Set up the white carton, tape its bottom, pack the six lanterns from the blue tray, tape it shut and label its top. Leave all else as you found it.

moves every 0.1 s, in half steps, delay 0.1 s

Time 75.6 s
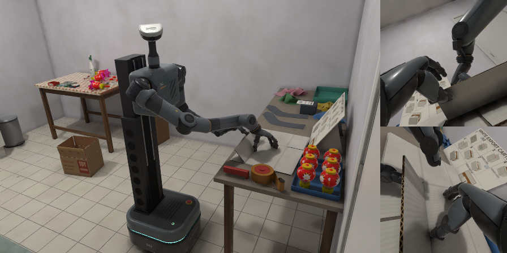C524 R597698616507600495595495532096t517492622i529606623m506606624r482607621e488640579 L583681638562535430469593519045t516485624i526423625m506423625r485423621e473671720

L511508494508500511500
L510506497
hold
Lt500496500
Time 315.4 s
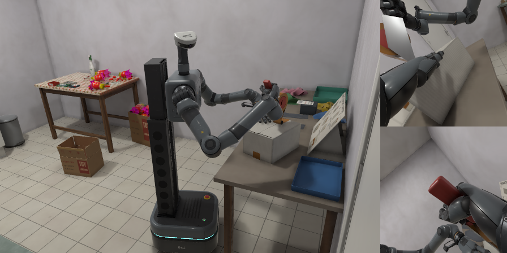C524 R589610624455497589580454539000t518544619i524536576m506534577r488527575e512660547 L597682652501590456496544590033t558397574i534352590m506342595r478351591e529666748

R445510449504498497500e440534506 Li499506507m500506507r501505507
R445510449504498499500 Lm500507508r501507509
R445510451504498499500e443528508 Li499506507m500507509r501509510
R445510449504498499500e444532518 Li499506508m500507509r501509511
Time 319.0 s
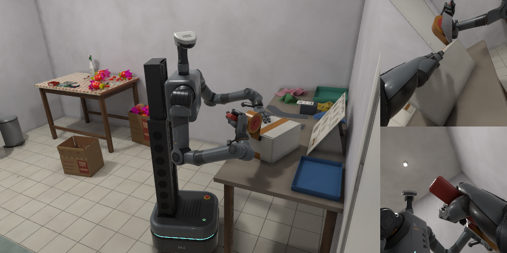C524 R542626579443477579554417515000t519545619i524537577m506533576r488525573e483684577 L596680652502589454497546589028t558397574i533357596m506347601r478356597e528666748

R512488511517486475500e550506527 Li499510510r501508509
R507486509519486473500e557506545
R507486509519486475500r500500496e563506562
R507486507515488480500e557502563 Lr501508508
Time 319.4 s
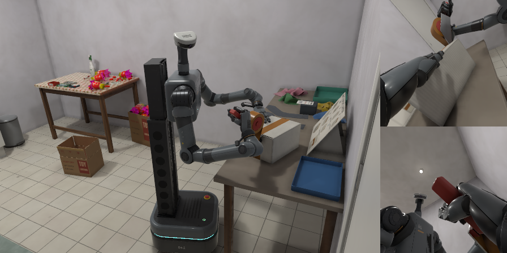C524 R543624580432477570539408508000t521545619i524538578m506533575r488527572e494685585 L596680652502589454496546589028t558397574i533357596m506347601r478356597e528666748

R505490507514490482500e548496554
R505494505t499511496r500500497e531496536
R505496503505496491500r500500497
hold
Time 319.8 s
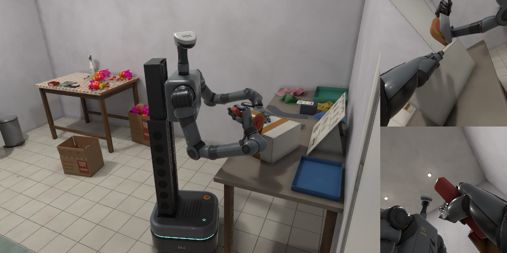C524 R543623581428478566533406505000t522545619i524538578m506532575r488526570e500685592 L596680652502589454496546589028t558397574i533357596m506347601r478356597e528666748

R505498503
hold
R505498503505498493500
R507496505505496493500
R507494505505496493500 L499526506
Lm500510510
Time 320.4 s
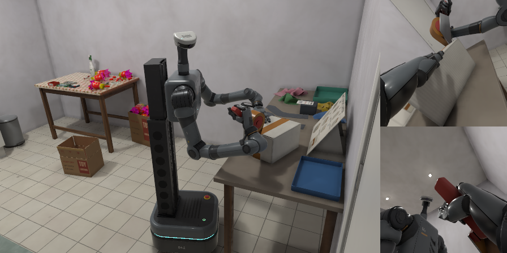C524 R543622581427478565533406505000t522545619i524537578m506532575r488526570e500685593 L596680652502589454496546589028t558397574i533357596m506347601r478356597e528666748

Lr501508507
hold
hold
R505496503507498491500e515496518
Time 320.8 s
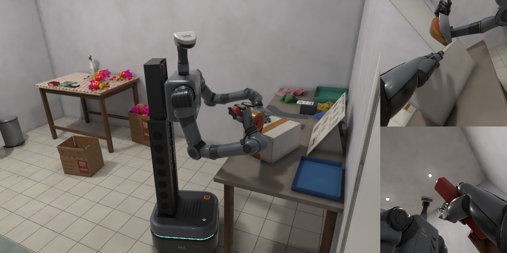C524 R543622581427478564533406505000t522545619i524537578m506532575r488526570e500685593 L596680652502589454497546589028t558397574i533357596m506347601r478356597e528666748

R507494505509496491500
Lr501507508
hold
hold
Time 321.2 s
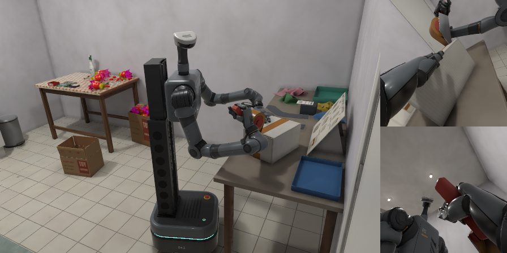C524 R544621581426477563532405504000t522545619i524537578m506532574r488526570e502684594 L596680652502589454497546589028t558397574i533357596m506347601r478356597e528666748

R505514505 Lr501508508
R505532505
R505540505
R507536505
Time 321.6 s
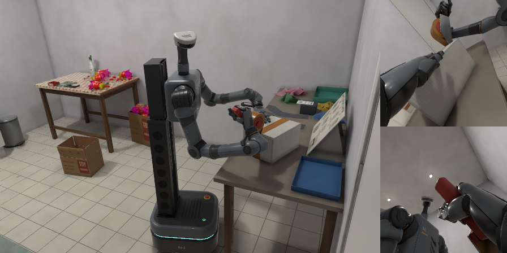C524 R544626581426477563533406504000t522545619i524537578m506532574r488526570e500685595 L596680652502589454497546589028t558397574i533357596m506347601r478356597e528666748

R514514510501498496500
R523492517496498501500e499500478
R530476528491498507500e494500452 Lr501507508
R537472533489498510500e492498441
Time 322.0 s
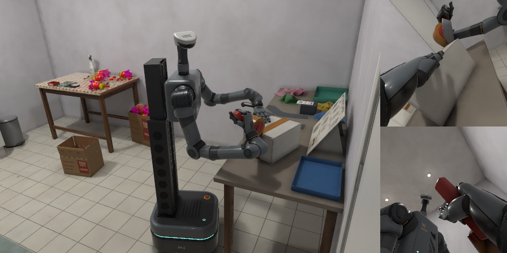C524 R546627583427477564537408508000t522545619i524537578m506532574r488526570e498685589 L596680652502589454497546589028t558397574i533357596m506347601r478356597e528666748

R537476533491498509500e497494448
R532482528495498507500e504494471 Lr501506507
R521490517500500500500 Lr501508508
Lr501509509
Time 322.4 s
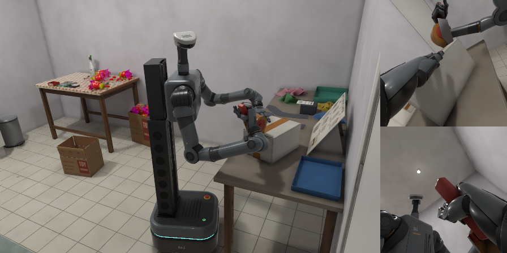C524 R552623588429475566547414517000t522545619i524537578m506532574r488526570e496684581 L596680652502589454496546589028t558397574i533357596m506347601r478356597e528666748

Lr501510509
Li499510511r501508507
R505500505 Lr501507506
R495498497505498491500
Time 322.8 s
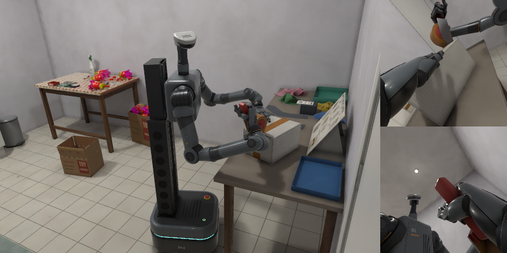C524 R552622588430475567548414517000t522545619i524537578m506532574r488526570e496684581 L596680652502589454496546589028t558397574i533357597m506347602r478356597e528666748

R482494486 Li498512512r501508507
R468478488501500490500 L499526504i498513512r501507507
R464460503497504490500 L497522505r501506507
R475442536489508491500r500500497 L499498504i498512511
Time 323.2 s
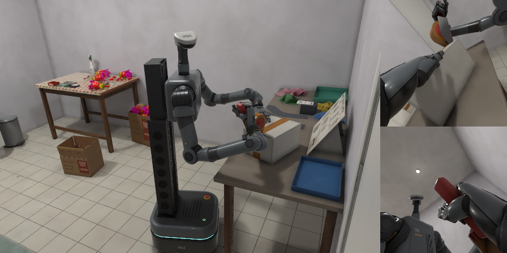C524 R547619586430477567545413518000t521545619i524537578m506532574r488526570e493684579 L596680652502589454497546589027t558397574i533358597m506347602r478357597e528666748

R489428566483510490500m500500496r500500496 L499474506i499509509m500509509r501506507
R497424583478510489500 L499470510i499508507r501505505
R500430589474512487500r500500495 L498470516i499502502m500505505r500498498
R503456580468514484500 L496460527i500496496m500495495r499494494
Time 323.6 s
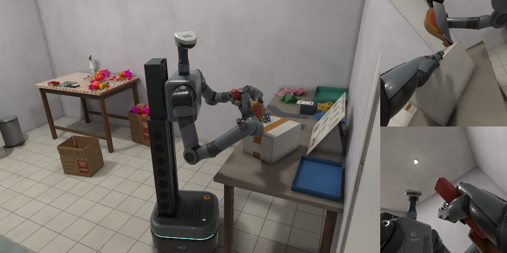C524 R545605601433491574542413527000t521545619i524537578m506532574r488527570e499683576 L596675654501591458497542591018t558397574i532367606m506356611r479363604e530663750

R507490566461516481500 L495448535i501492493m500492493r499494494
R512530545457514478500 L496436545i501493493m500492492
R513564522452512474500 L495430549i501495495m500496495r500499498
R512588496452508474500 L494434547i500498497
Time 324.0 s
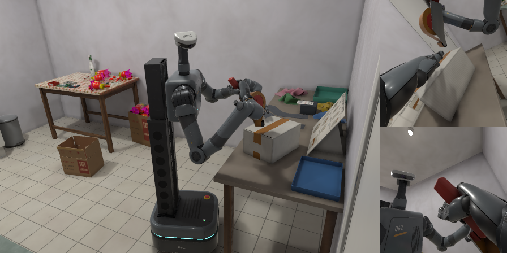C524 R546605613440517578535418545000t521545619i524537578m506532574r488527569e504679570 L595665660501591459497541591026t558397574i533360600m506348604r478356598e530660753

R507602475456504474500 L494442541m500501500
R503606459460500475500e474488461 L496458531
R501606449463496477500e463472434 L496472519m500496495
R500600441465494481500e451450408 L497486508
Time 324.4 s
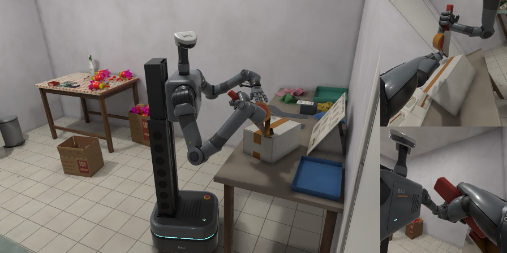C524 R548630607449552568524432570000t521545619i524537578m506532574r488527570e498675558 L594652670501591459497541591025t558397574i533358597m506353608r478356597e530655758

R497596436467492482500e448430398
R493594432469492482500e451418404
R492592428469490482500e458410415
R492588424470488484500e468412430 L500500502m500501500
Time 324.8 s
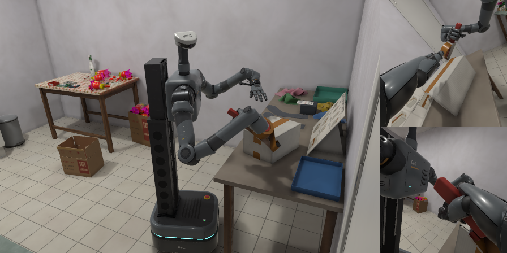C524 R548653593452571552513447584000t521545619i524537578m506533574r488527570e487659538 L594651670501591460497540591026t558397574i533358597m506350605r478356597e530655758

R491584422472488484500e478416444 Lm500497496
R489580419474486485500e486418454
R488576415474486487500e493416461
R486570415476486487500e498424470
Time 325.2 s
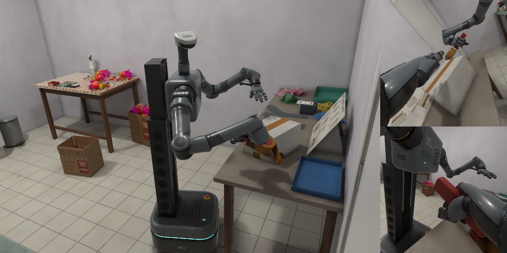C524 R546672575453582533501464593000t521545619i524537578m506533574r488527570e484642528 L594651670501591459497541591026t558397574i533358597m506351606r478356597e530655758

R487564419478486487500e501440480
R490548439483490490500e502458488
R495530460487492492500e503476494 Lm500501500
R498512482e502492498 Lm500497496
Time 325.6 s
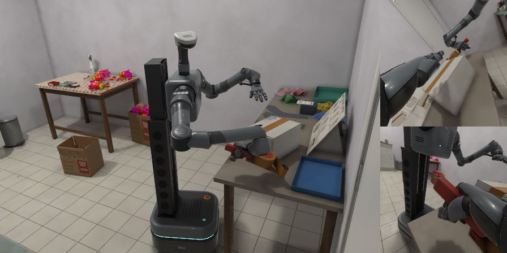C524 R543685559455588518492476597000t521545619i524537578m506533575r488527570e485633525 L594651670501591460497540591026t558397574i533358597m506350606r478356597e530654758

Re498496498 Lm500496495
hold
R500496502497500494500
hold
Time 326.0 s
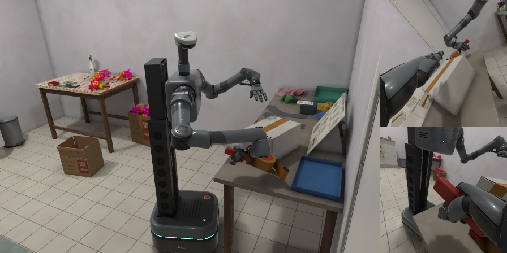C524 R543686558456588515490478597000t521545619i524537578m506533575r488527570e484632525 L594651670500591460497540591026t558397574i533358597m506350606r478356597e530655758

hold
Lm500501500
Lm500497496
Lm500496495
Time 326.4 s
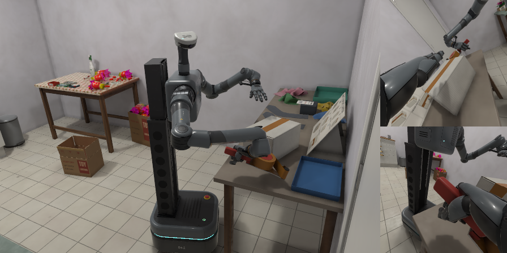C524 R543686558456589515490479597000t521545619i524537578m506533575r488527570e484632525 L594651670501591460497540591025t558397574i533358597m506352608r478356597e530655758

R498496502
hold
hold
hold
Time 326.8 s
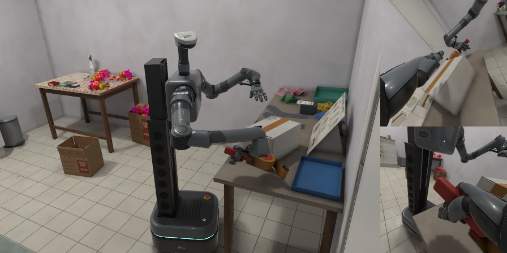C524 R543685558456589515490479597000t521545619i524537578m506533575r488527570e484632525 L594651670500591460497540591026t558397574i533358597m506350606r478356597e530655758

R500522502500504498500 Lm500501500
R498548502500508500500 Lm500497496
R498562502498508502500
R500556502498506502500
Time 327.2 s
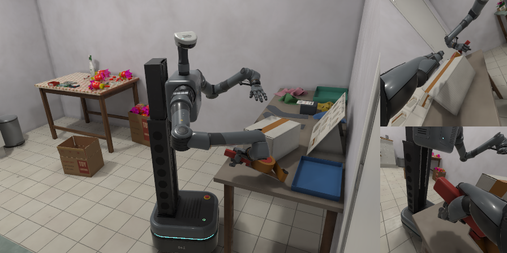C524 R542692558455588517494478597000t521545619i524537578m506533575r488527570e484637527 L594651670501591460497540591025t558397574i533358597m506352607r478356597e530655758

R500538502
R496524503500502500500
R498514500
hold
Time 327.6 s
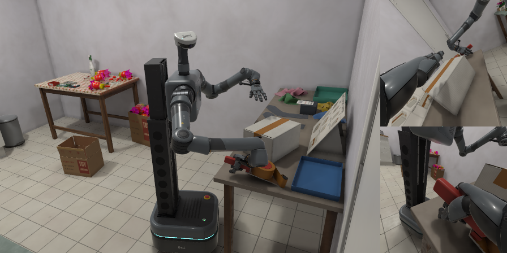C524 R543699559457589515495481598000t521544619i524537578m506532574r488527569e484639527 L594651671501591459497541591026t558397574i533358597m506351606r478356597e530655758

R498504498
hold
R496504501506502511500t499509497i500498495m500500497r500500497
Rt500503499i500499498m500500499r500500499
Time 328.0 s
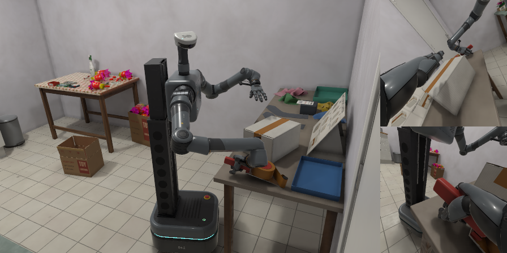C524 R543700558458589515495481598000t521544619i524537578m506532574r488527569e484639527 L594651671501591459497541591026t558397574i533358597m506351606r478356597e530655758

R498504500506500511500t500499500i500500499m500501500r500501500
Ri500501500m500501500r500501500
R498502498t500501500m500502500r500501500
R498500498t500501500i500502499m500502500r500502500
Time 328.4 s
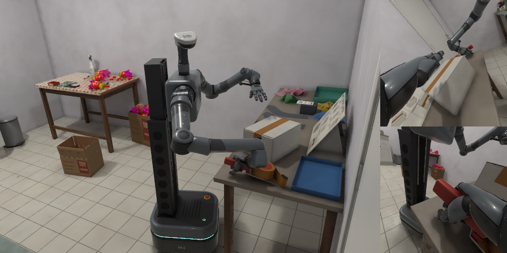C524 R543700559456588515495480598000t521540620i524537580m506533576r488527570e485640528 L594651670501591459497541591026t558397574i533358597m506351606r478356597e530655758

Rt498489503i500505517m500510520r500510522
Rt496476504i501527538m500527539r498533543
Rt496470502i503541539m500542542r497543543
Rt497481501i503543524m500531523r497538525
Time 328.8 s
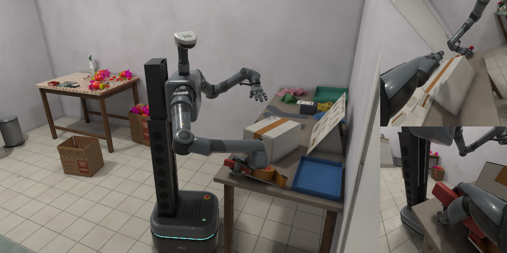C524 R542700558453587517496479598008t519526623i524552611m506549607r487546605e485640528 L594651670501591460497540591026t558397574i533358597m506351606r478356597e530655758

Rt497485500i503529507m500518507r498521508
Rt497489499i501507501m500509503r499511503
Rt497487499i500496499m500507503
Rt496486500i499494500r500504501
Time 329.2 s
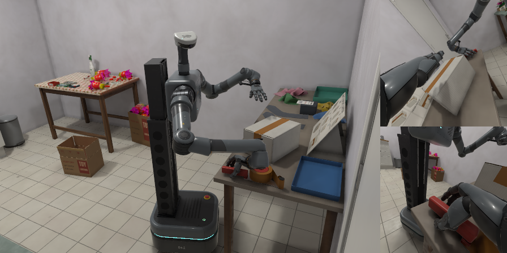C524 R542700559453587517496479598051t519514623i527586625m506577623r485578620e486640528 L594651671501591459497541591026t558397574i533358597m506351606r478356597e530655758

Rt496487500m500502501r500502500
Rt496488500r500502500
Rt496489499
hold
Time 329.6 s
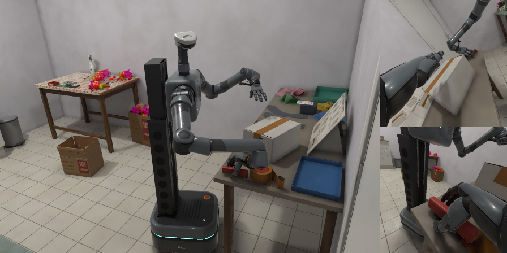C524 R542699559453587517496479598055t518510623i527581625m506581624r484581621e486640528 L594651671501591459497541591026t558397574i533358597m506351606r478356597e530655758

Rt495490499
Rt495491499
Rt495493499
hold
Rt496495499
hold
Rt496496500
Rt496497500
Rt496498500
hold
R500506500
Rt495498500
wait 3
Lt503502501i500501502
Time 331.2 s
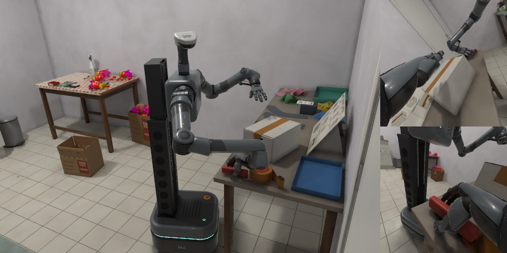C524 R542699558453587517497479598053t518511622i527581625m506581624r484581621e485640528 L594651670501591459497541591026t558397574i533358597m506351606r478356597e530655758

Rt495498501 Lt517516510i499509510m500502501r500502502
Lt522544527i497522519m500517511r501509509
Lt503572542i496531522m500533516r503523519
Lt462589541i498522514m500535513r503530520
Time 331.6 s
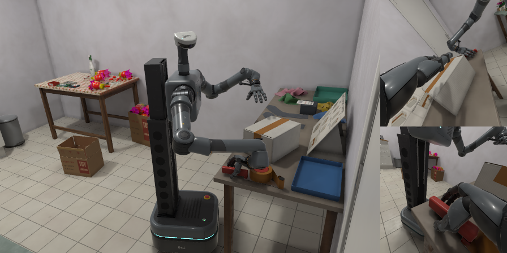C524 R542699558453587517497479598053t518512623i527581625m506581624r484581621e485640528 L594651671501591459497541591046t579436600i531378615m506369619r479366607e530655758

Lt440576522m500521506r502522513
Rt494497500 Lt452546505i499507503m500511502r502515506
Rt494496500 Lt476521497i499505503
Lt491507498
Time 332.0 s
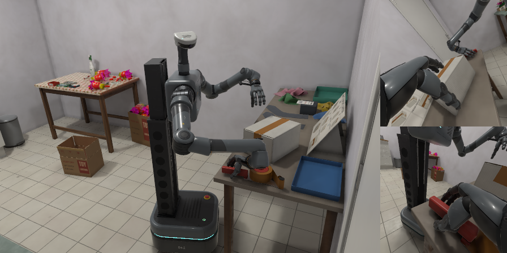C524 R542699559453587516497479598053t518512623i527581625m506581624r484581621e486640528 L594651671501591459497541591096t521510623i529392622m506392624r482391620e530655758

hold
Rt494495500
R500498500 L505502507500498500500t499494501i499511501m500506500r501507500
R500480500 L513502522498492498500t499488501i498516501m500511500r501512500
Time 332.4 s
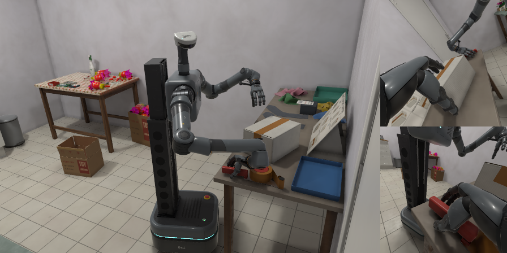C524 R542699559453587517497479598054t516510623i527581625m506581624r484581621e485640528 L594651671501591459497541591096t517512622i529397624m506394624r482394621e530655758

R504452497502502498500t495496500 L527500549496484499500t500486501i499514500m500512500r501513500
R507420495501508496500t502501500e488450486 L539500579494476497500t500489501i499512500m500512500r501513500
R521410489501518492500t504504500 L548500598493470495500i499513500m500512500r501513500
R540414480500534486500t505505500 L555500610493464495500i499514500m500512500r501513500
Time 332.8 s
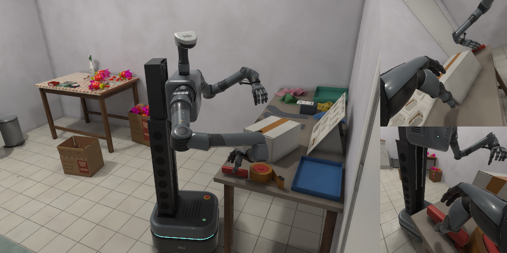C524 R545685557457588520502479598056t514509623i527581625m506581624r484581621e483631525 L602651686510589456483545588066t517496626i527416624m506410624r484412621e522655761

R556426470500548482500t503504500 L558500611493464495500t500498498i499512500m500512500r501512500
R566436465501556478500 L557500609493464493500t500492499i499511500m500512500r501512500
R570442464501560476500 L558500611493464493500t500490500i500504500m500512500r501512500
R568444466499562476500 L558502611493464495500t500489500i500504500m500510500r500505500
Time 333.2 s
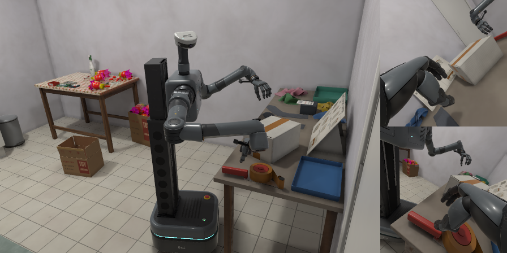C524 R559670551482593532536476590052t517512623i527581625m506581624r484581621e476623524 L615651710526586456462551577046t517490624i526430624m506425625r485427621e516657762

R564442469498564474500 L558502613493464495500t500488500m500505500r500504500
R559444474498564474500e445494510 L558500613493462495500t500489500m500503500
R544446482498564474500e431502515 L558500611493462493500t500498500i500502500
R525444493498564472500e414506524 L560500611493462493500t500491498i499507499m500504499
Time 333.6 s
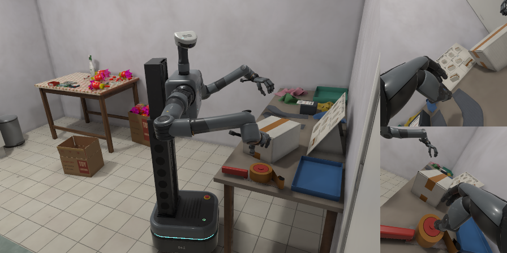C524 R573658546515594532568467566052t517512623i527581625m506581624r484581621e464621526 L628651734540582460446557562030t517478624i525432624m506431625r485431621e515657762

R504446501498562472500e404508533 L560500611493464493500t500496500i500500501m500501500
R491448509498560474500e403504542 L557498609493464493500t500493499i500502500m500502500
R486456512499550480500e421504539 L557500607493464495500t500501501i500497501m500499501
R489468512500534484500e446514532 L557500603493464495500t500501500i500498500m500499500
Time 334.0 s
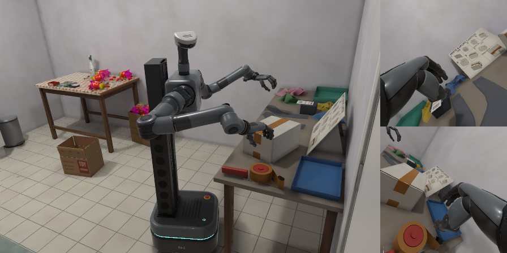C524 R573646546543588519582453533052t517512623i527581625m506581624r484581621e445621533 L641651758553578467434563542022t517473623i525434625m506433625r485431621e520655762

R495484507501518490500e472518520 L548500584495470495500
R500494502e489508508 L534498558497478496500
R500502498500502500500e498506502 L520500532500486498500
Re500502500
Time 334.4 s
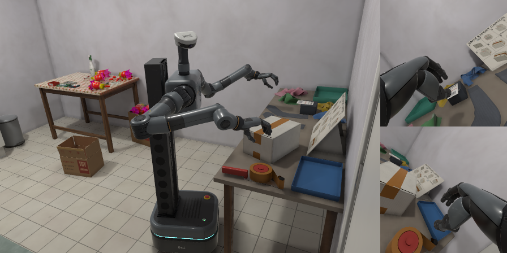C524 R572644547548587515583450526052t517512623i527581625m506581624r484581621e441624536 L648651773560576474430565529026t517474623i525432625m506432624r485431621e525653762

L502498502
hold
hold
R500500502 L500500500 B500500502
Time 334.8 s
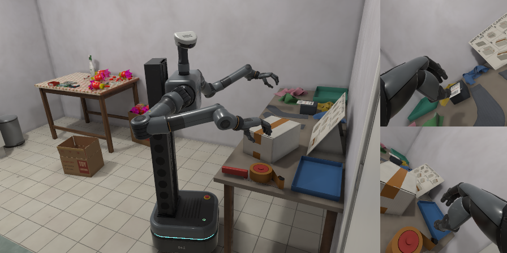C524 R572644547548587515583450526052t517512623i527581625m506581624r484581621e441624536 L649651773560576475430565528026t517474623i525432625m506432624r485431621e525653762

B500500510
B500500523
R502500502 L498500502 B500500538
L497500505 B500500549
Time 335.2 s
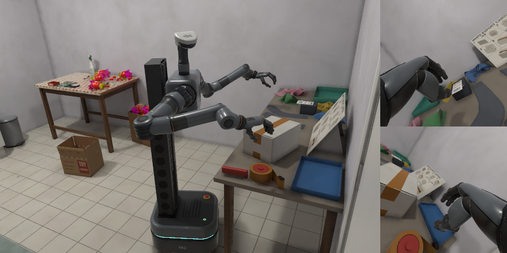C524 R579644553547586518581450531052t517512623i527581625m506581624r484581621e448624534 L641650783562576479428565524026t517474623i525432625m506432624r485431621e518653764

B500500558
R500498502 L498500502 B500500565
B500500571
R500500502500498500500 L498500502 B500500576
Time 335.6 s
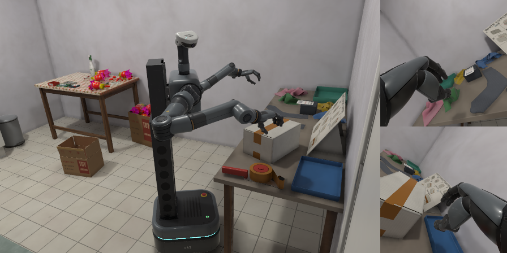C524 R596644575542587527574450545052t517512623i527581625m506581624r484581621e471623532 L613651813565576490425565510026t517474623i525432625m506432624r485431621e496653771

B500500578
B500500578
B500500576
B501500574
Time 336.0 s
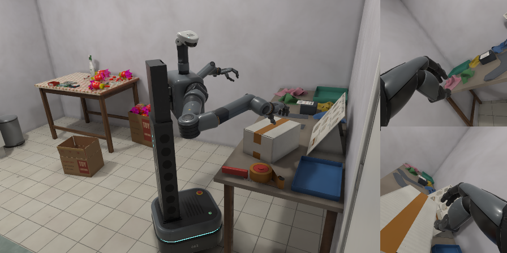C524 R610644605535587536561450562052t517512623i527581625m506581624r484581621e499624534 L573651841565576505425565493026t517474623i525432625m506432624r485431621e469653773

B501500568
B500500560
L502500498 B500500550
B500500539
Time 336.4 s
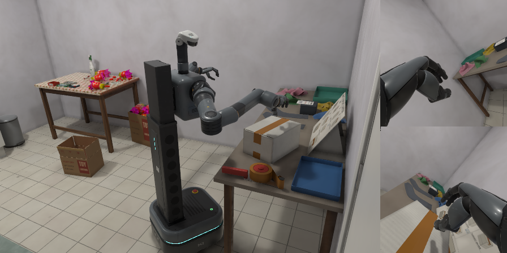C524 R617644631528587542548450572052t517512623i527581625m506581624r484581621e521624541 L537651856563576517427566479026t517474623i525432625m506432624r485431621e447653770

R499500496 L504500497 B500500527
L504500499 B500500515
R499500496500502500500 L504500499 B503500504
B514500499
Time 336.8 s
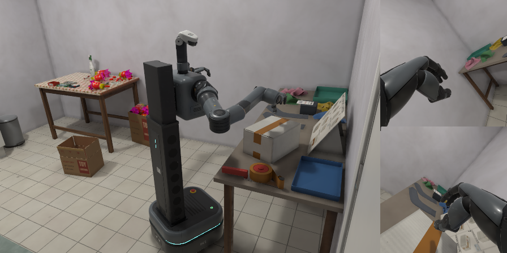C524 R618644639526587543545450574052t517512623i527581625m506581624r484581621e527624544 L526651859562575521429566475026t517475623i525432625m506432624r485431621e441653769

L504500499 B530500498
R509504505 B544500500
B552500501
B554500501
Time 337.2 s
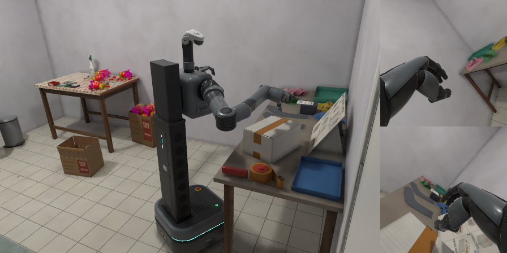C524 R632644647526587543546450574052t517512623i527581625m506581624r484581621e540624553 L542651868562576520428565476026t517475623i525432625m506432624r485431621e456653778

B549500501
L494494497 B539500500
B523500500
B508500498
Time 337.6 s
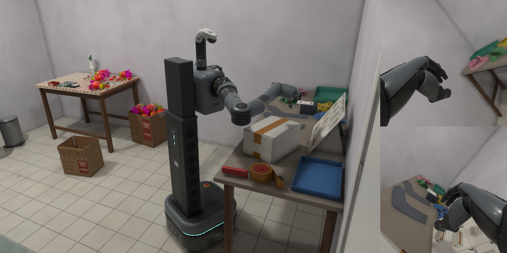C524 R647645657526587542546450574052t517512623i527581625m506581624r484581621e554624562 L557651878562576520428565475026t517475623i525432625m506432624r485431621e470653787

B501500492
B499500480
R500500498 L504500497 B499500467
B500500455
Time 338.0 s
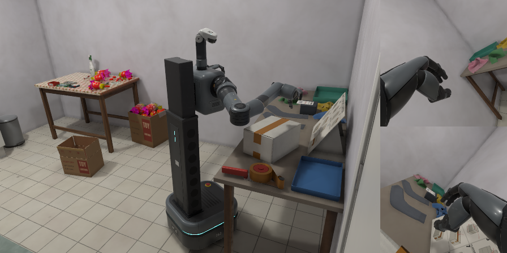C524 R645644650528587541549450572052t517512623i527581625m506581624r484581621e549624560 L565651874563575517428566479026t517475623i525432625m506432624r485431621e475653789

R502502498 L506500499 B500500446
B500500439
R497498496 L500498498 B500500433
B500500427
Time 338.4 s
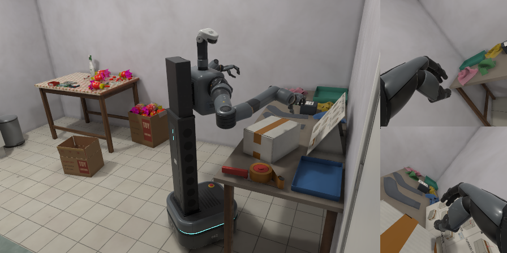C524 R639644625535587536561450562052t517512623i527581625m506581624r484581621e529624553 L600650860565576506425566492026t517475623i525432625m506432624r485431621e496653792

B500500423
B500500420
B500500418
B500500420
